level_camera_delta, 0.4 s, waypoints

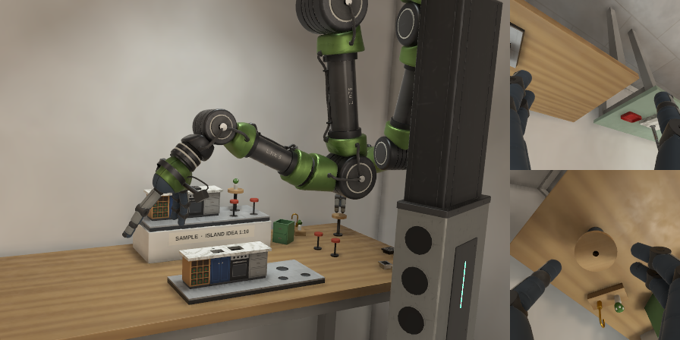R 342 465 2029, 0 100 0, -18 0 -98, 75, tips 0 -46 145, 12 46 146, -12 46 147. L -193 306 1106, -35 91 22, -54 0 -84, 126, tips 0 75 145, 12 -74 147, -12 -74 147. Base. Camera 580, 1 17 99, 100 -4 0

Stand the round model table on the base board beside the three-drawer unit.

R500533501500499500485t500509500i500492500m500492500 L500500499 B500500500
